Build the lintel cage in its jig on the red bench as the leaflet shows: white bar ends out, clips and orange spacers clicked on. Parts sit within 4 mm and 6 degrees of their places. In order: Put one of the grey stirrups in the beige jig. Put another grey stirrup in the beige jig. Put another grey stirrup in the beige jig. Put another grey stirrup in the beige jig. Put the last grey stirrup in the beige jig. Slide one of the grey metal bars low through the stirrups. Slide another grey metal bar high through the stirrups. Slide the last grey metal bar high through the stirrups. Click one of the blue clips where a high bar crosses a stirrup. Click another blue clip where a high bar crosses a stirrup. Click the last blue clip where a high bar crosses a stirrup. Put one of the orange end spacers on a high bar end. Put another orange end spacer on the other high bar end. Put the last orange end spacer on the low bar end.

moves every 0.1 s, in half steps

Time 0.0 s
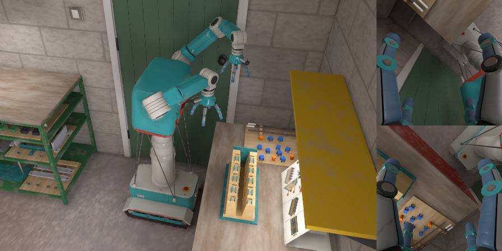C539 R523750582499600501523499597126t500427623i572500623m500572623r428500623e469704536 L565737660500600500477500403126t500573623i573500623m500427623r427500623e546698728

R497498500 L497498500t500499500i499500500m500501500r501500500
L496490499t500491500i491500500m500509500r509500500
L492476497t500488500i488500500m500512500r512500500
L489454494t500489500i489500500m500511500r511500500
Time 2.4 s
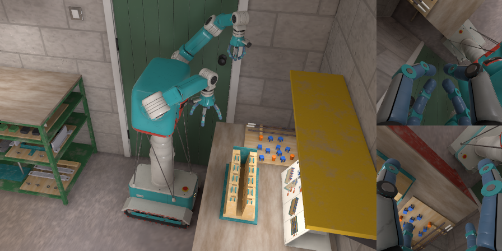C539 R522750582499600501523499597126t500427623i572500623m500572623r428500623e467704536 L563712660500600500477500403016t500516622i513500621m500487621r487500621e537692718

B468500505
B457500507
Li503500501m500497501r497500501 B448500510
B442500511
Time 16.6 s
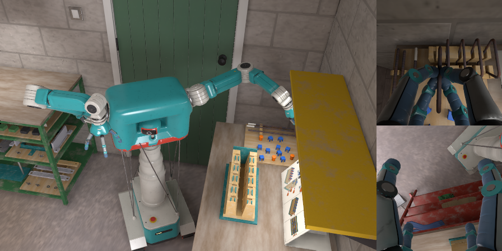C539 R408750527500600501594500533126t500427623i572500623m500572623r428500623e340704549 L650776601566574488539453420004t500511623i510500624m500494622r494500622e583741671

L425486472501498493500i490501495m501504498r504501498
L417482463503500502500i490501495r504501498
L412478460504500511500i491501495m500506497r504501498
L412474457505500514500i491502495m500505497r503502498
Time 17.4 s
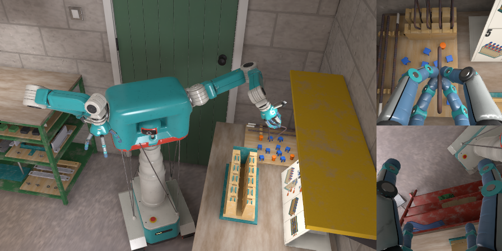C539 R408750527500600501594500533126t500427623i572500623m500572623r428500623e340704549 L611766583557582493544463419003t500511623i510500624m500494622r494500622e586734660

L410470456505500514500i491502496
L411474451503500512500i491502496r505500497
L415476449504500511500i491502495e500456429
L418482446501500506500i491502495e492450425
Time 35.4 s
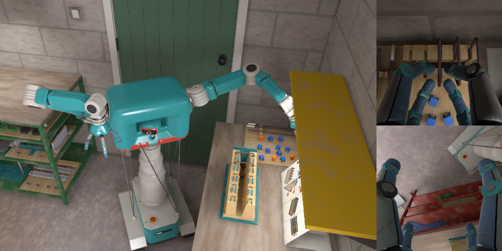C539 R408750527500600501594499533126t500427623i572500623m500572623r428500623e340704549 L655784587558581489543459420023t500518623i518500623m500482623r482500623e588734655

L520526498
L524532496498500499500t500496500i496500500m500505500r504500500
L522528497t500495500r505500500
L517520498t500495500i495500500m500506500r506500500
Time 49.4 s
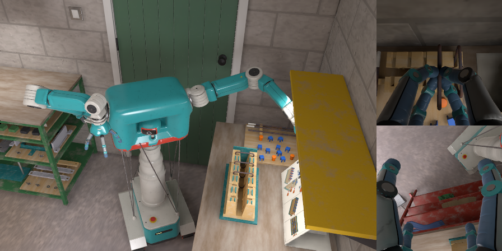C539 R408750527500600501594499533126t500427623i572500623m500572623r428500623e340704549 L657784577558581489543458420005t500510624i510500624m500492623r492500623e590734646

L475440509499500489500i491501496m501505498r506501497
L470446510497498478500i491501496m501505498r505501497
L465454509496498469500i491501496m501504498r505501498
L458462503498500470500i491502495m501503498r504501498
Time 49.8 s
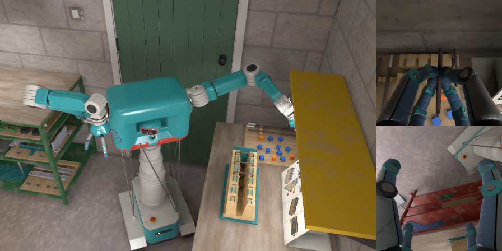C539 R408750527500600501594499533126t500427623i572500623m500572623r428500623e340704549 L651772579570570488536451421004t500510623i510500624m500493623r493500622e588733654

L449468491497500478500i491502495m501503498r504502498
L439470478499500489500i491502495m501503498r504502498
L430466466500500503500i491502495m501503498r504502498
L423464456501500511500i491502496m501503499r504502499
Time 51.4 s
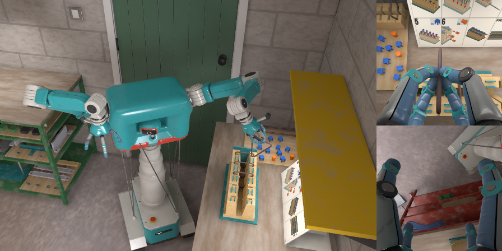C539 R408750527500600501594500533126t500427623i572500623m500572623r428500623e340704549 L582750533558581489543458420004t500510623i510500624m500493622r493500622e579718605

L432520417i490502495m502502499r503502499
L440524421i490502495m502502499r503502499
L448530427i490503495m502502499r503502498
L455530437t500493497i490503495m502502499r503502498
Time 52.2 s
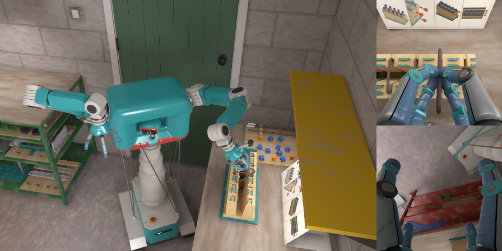C539 R408750527500600501594499533126t500427623i572500623m500572623r428500623e340704549 L562763507557581490544459420004t500510624i510500624m500492623r492500623e562723578

L497510498i490502495m502503498r504502498
L499504502i490502495m502503498r504502498
Li490502495m502503498r503502498
Li490503495m502502499r503502498
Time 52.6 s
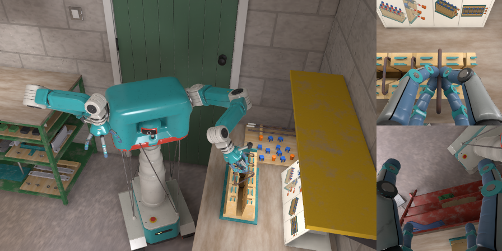C539 R408750527500600501594499533126t500427623i572500623m500572623r428500623e340704549 L562765506557581489543459420004t500510624i510500624m500492623r493500623e562724578

L499496502i490503495m502502499r503502498
Li490502495m502503499r503502498
L500500500i490502495m502503499r503502499
L502506501i490502495m502503499r503502499
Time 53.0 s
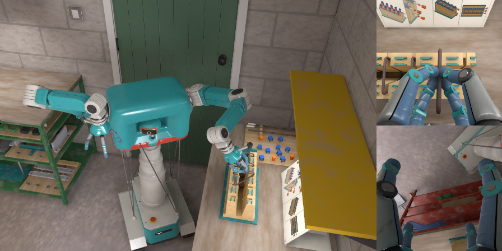C539 R408750527500600501594499533126t500427623i572500623m500572623r428500623e340704549 L562765506557581489543459420004t500510624i510500624m500492623r492500623e562724578

L502512501500498500500i490503495m502503499r503502499
L502512501500496500500i490503495m502503498r504502498
L501514498i490503495m502503498r504502498
L501520498498498499500i490503495m502503498r503502498
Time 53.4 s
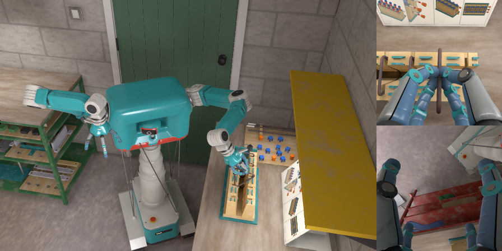C539 R408750527500600501594499533126t500427623i572500623m500572623r428500623e340704549 L562769506558581490545459421004t500510624i510500624m500492623r492500623e562726577

L502532501i490503495m502502499r503502498
L500550503500498500500i490503495m502502499r503502498
L500558503i490503495m502503499r503502499
L499556502i490503495m502503499r503502499
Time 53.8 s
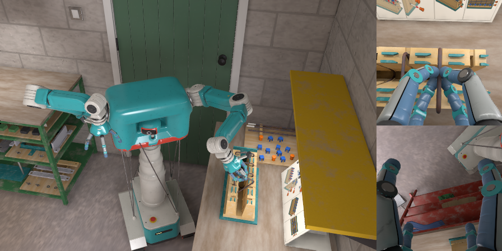C539 R408750527500600501594499533126t500427623i572500623m500572623r428500623e340704549 L563779506558581491546458421005t500510624i510500624m500492623r492500623e563731576

L499546502t500497498i495501497m501502499r502501499
L499532502t500499500i499500500m500500499r500500499
L500514500t500501500i501500500m500499499r499500499
L504502501t500503500i503500500m500497500r497500500
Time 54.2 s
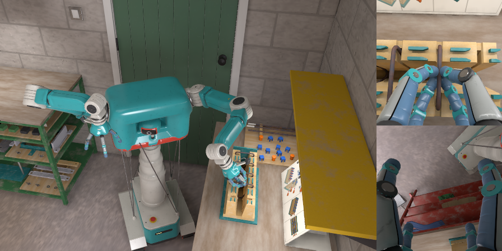C539 R408750527500600501594499533126t500427623i572500623m500572623r428500623e340704549 L562787506558581491546458421007t500511624i511500625m500491623r491500623e564734575

L507498501t500504500i504500500m500497500r496500500
L507496501t500507499i507500499m500494500r493500500
L503494502t500504499i505500499m500494500
Li503500499
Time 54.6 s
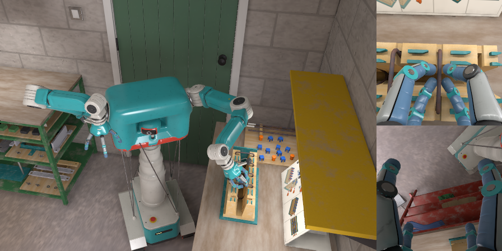C539 R408750527500600501594499533126t500427623i572500623m500572623r428500623e340704549 L564787505558581491546458422018t500517623i516500624m500486623r486500623e564734575

hold
Lm500499500
L499496502
L496490502
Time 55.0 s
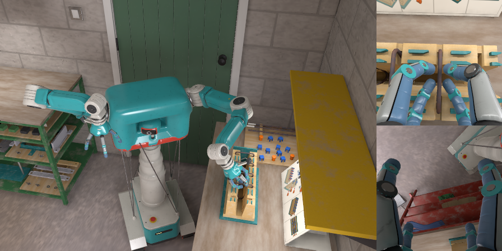C539 R408750527500600501594499533126t500427623i572500623m500572623r428500623e340704549 L564787506558581491546458421020t500517623i517500623m500483623r484500623e564734575

L493478502
L497466508t500501500m500499500r499500500
L507458518
L528460529501500498500
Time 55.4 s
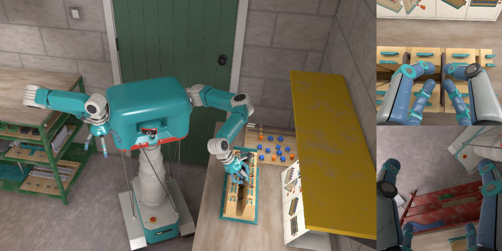C539 R408750527500600501594499533126t500427623i572500623m500572623r428500623e340704549 L564780508558581491546458421022t500518623i517500623m500483623r483500623e565731577

L554472544e537478547
L576480556501502498500
L585484563
L590488567
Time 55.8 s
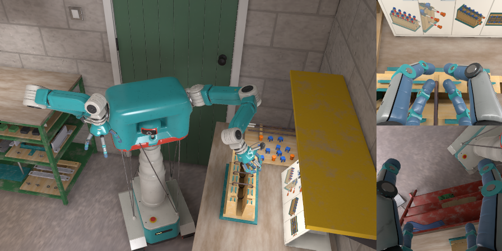C539 R408750527500600501594499533126t500427623i572500623m500572623r428500623e340704549 L581776520559580491544458421022t500518623i517500623m500482623r483500623e575727590

L588492566503500500500
L587498567
L587504570501500498500
L589506571
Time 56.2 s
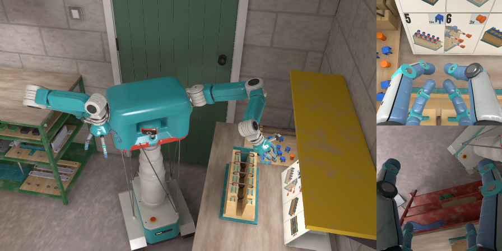C539 R408750527500600501594499533126t500427623i572500623m500572623r428500623e340704549 L601777535559580492544459420022t500518623i517500623m500482623r483500623e585729608

L586506569501502498500e524504580
L586502569e518502577
L589500569
L589500569499500502500
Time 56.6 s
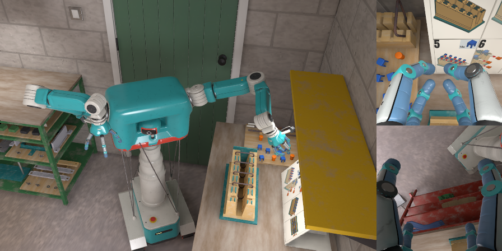C539 R408750527500600501594499533126t500427623i572500623m500572623r428500623e340704549 L621778550560580492543459419022t500518623i517500623m500482623r483500623e590730625

L587496567
L587494567497502500500
L589494569496502502500
L580502560
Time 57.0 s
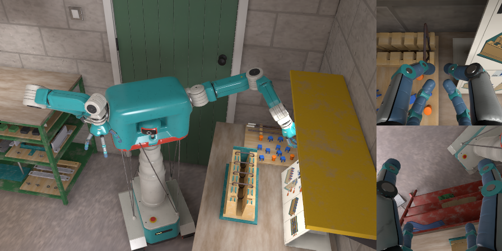C539 R408750527500600501594499533126t500427623i572500623m500572623r428500623e340704549 L640777565558581489543458420022t500518623i517500623m500482623r483500623e591732640

L570514544
L554522524
L534524509
L517518501
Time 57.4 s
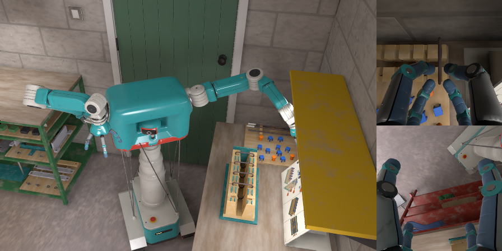C539 R408750527500600501594499533126t500427623i572500623m500572623r428500623e340704549 L651783569558581489543458420022t500518623i517500623m500482623r483500623e591734642

hold
hold
hold
hold
L506506499
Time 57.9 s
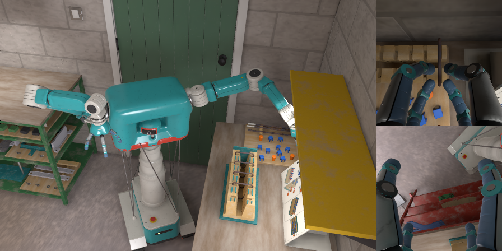C539 R408750527500600501594499533126t500427623i572500623m500572623r428500623e340704549 L651783569558581489543458420022t500518623i517500623m500482623r483500623e591734641

L514518498
L520528498
L524534496t500496500i496500500m500504500r503500500
L521530496i495500500m500505500r504500500
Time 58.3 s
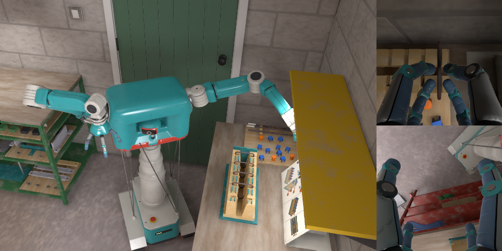C539 R408750527500600501594499533126t500427623i572500623m500572623r428500623e340704549 L656790568558581489543458420019t500516623i516500623m500484623r484500623e592736638

L514522498t500496500i495500500m500505500r504500500
L507508501t500496500i495500500m500505500r504500500
Lt500496500i495500500m500505500r504500500
Lt500496500i494500500m500505500r505500500
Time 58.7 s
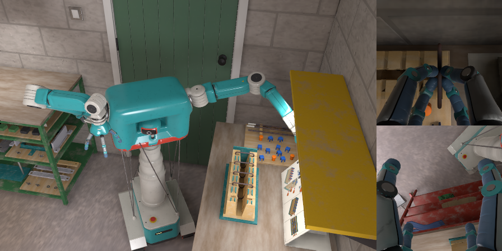C539 R408750527500600501594499533126t500427623i572500623m500572623r428500623e340704549 L657792568558581489543458420009t500512623i511500624m500489623r488500623e592737636

Lt500501500i499500499m500506500r505500500
L500498500499500502500m500506500r505500500
Lt500499499i498500498m500503499r501500499
L502498501500500500500t500494498i491500497m500505497r505500497
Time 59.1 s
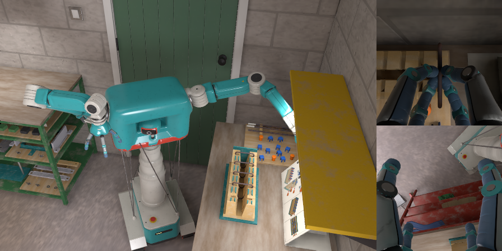C539 R408750527500600501594499533126t500427623i572500623m500572623r428500623e340704549 L657793568558581489543458420006t500513623i511500623m500493624r491500623e592737636

Lt500492497i490500496m500505496r506500496
L499496502t500494498i492500497r505500497
Lt500495498
hold
Li492501497r505501498
L499494502
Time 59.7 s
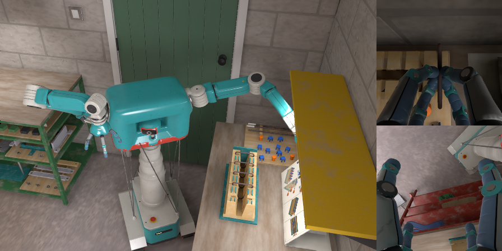C539 R408750527500600501594499533126t500427623i572500623m500572623r428500623e340704549 L658793568558581489543458420005t500511623i510500624m500493623r492500623e592737636

L497492500
L494482501
L492470504i492501496r505501497
L488458506i492501496r505501497
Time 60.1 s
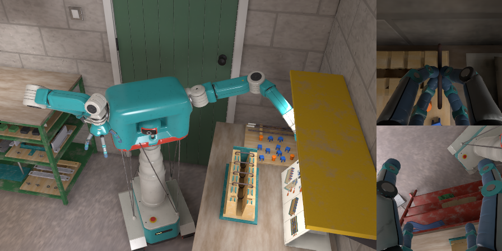C539 R408750527500600501594499533126t500427623i572500623m500572623r428500623e340704549 L656788568558581489543458420005t500511623i509500624m500493623r492500623e592736637

L482446504i492501496r505501497
L475440503500500497500i492501496r505501497
L467440507500500490500i492501496r505501497
L459446504498500480500i492501496r505501497
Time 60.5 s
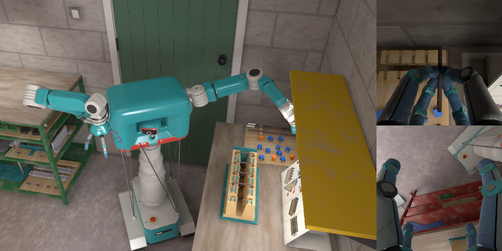C539 R408750527500600501594499533126t500427623i572500623m500572623r428500623e340704549 L650776569562577489541456420004t500511623i509500624m500494623r493500622e591733642

L452454496496500472500i492501496m501505497r504501498
L445462486499500472500i492501496m501504498r503501499
L441470472500500480500t500495497i492501496m501504498r503501499
L437472454501500488500i492502495m501504498r503502498e499486462
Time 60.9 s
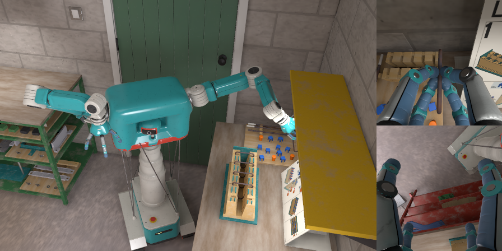C539 R408750527500600501594500533126t500427623i572500623m500572623r428500623e340704549 L638768564575565488532448421004t500511623i509500624m500494622r493500622e590732644

L433472440502498497500i491502495m501504498r503502498
L431468432i492502496m501504498r503502499
L431470426503500502500i492502496m501504498r503502499
L429468422505500504500i492502496m501504498r503502499
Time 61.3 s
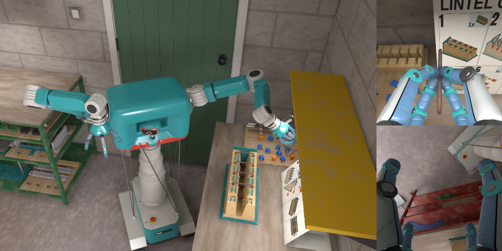C539 R408750527500600501594500533126t500427623i572500623m500572623r428500623e340704549 L623762549575565490532450420004t500511623i509500624m500494622r493500622e589728629

L428468419i491502495m501504498r503502498
L430468420503500502500i491502495m501503498r503502498
L430470423503500502500i491502496m501503499r503502499
L428468424502500504500i492502496m501503499r503502499e457478411
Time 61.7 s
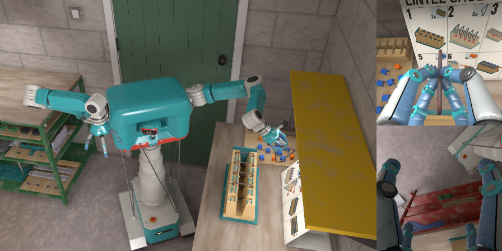C539 R408750527500600501594500533126t500427623i572500623m500572623r428500623e340704549 L607756531574567492534453419004t500511623i509500624m500494623r493500622e584725608

L429468422503500502500i492502496m500506497r503502499
L429468422503500502500i492502495m500505497r503502498
L429470422i492502495r503502498
L428472424502500501500i492502496r502502499
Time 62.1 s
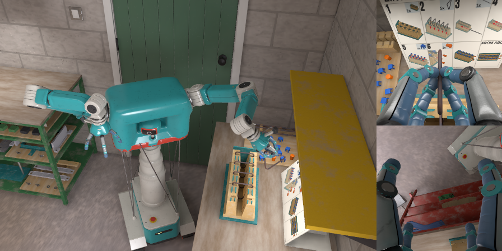C539 R408750527500600501594500533126t500427623i572500623m500572623r428500623e340704549 L591749513572569494535455418004t500511623i509500623m500494622r493500622e571722589

L426478425503500502500i492502496m500504498r502502499
L425488430501500506500i492502497r502502499
L425502437498500509500i492502497r502502499
L424518444495500514500i492502496r502502499
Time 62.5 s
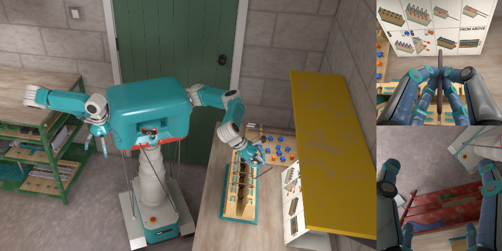C539 R408750527500600501594500533126t500427623i572500623m500572623r428500623e340704549 L574749497568573494538458418004t500511623i509500624m500494622r493500622e554723572

L427534454492500517500i492502496r502502499
L439542465492500517500i492502496r502502499
L451546475492500514500i492502496r502502499
L465542486493500509500i492502496r502502499
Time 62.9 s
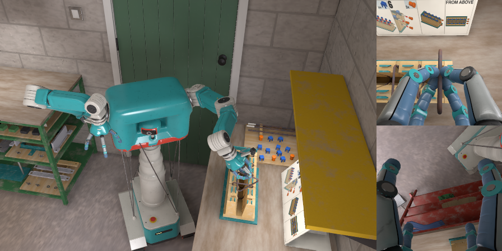C539 R408750527500600501594499533126t500427623i572500623m500572623r428500623e340704549 L562759490559580490543458420004t500511623i509500624m500494622r493500622e545728565

L476534492i492502496r502502499
L488522496499500502500i492502496r502502499
L496512499i492502496r502502499
L499504502i492502495r502502499
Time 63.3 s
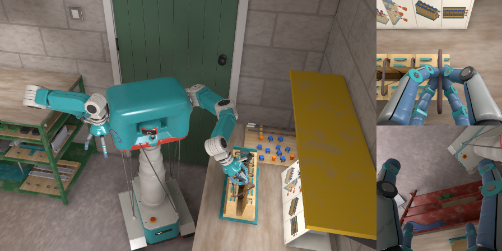C539 R408750527500600501594499533126t500427623i572500623m500572623r428500623e340704549 L559765489558581489543458420004t500511623i509500624m500494622r493500622e545731564

L500500503i492503495r502502499
Li492503496r502502499
L499496502i492503496r502502499
Li492503496m501505497r502502499
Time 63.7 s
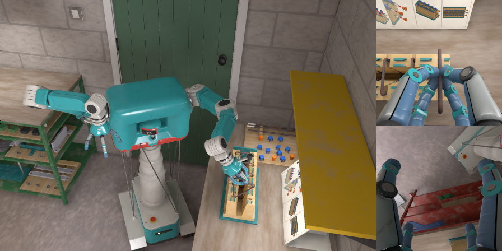C539 R408750527500600501594499533126t500427623i572500623m500572623r428500623e340704549 L559765489558581489543458420004t500511623i509500623m500494622r493500622e545731565

L499500502i492503496m501505497r502502499
L500506503i492503496m501505497r502502499
L502510504i492503496m501505497r502502499
L502510504500502500500i492503496m501505497r502502499
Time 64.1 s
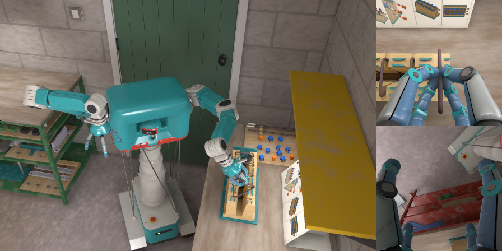C539 R408750527500600501594499533126t500427623i572500623m500572623r428500623e340704549 L559767489558581489543458420004t500511623i509500623m500494622r493500622e546732565

L502512504i492503496m501505497r501502499
L502518504i492503496m501505497r501502499
L502532501i492503496m501505497r501502499
L500550500i492503496m501505497r502502499
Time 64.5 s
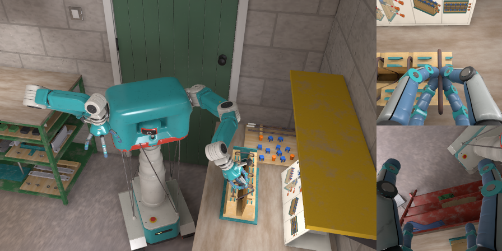C539 R408750527500600501594499533126t500427623i572500623m500572623r428500623e340704549 L560774489558581489543458420004t500511623i509500623m500494622r492500622e549734565

L499558502i492503497m501505498r502502500
L499556502i492503497m501505498r502502500
L499546502t500497499i496501499m501503499r501501500
L498532503t500499500i500500499m500500499r500500499
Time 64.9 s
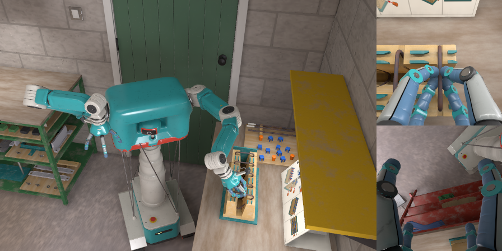C539 R408750527500600501594499533126t500427623i572500623m500572623r428500623e340704549 L560786489558581489543458420005t500512623i510500624m500493623r492500623e551740564

L500514503t500501500i501500499m500499499r499500499
L504504501t500503499i503500499m500498499r498500499
L507498501t500504500i504500500m500497500r496500500
L504494501t500505500i507500500m500493500r494500500
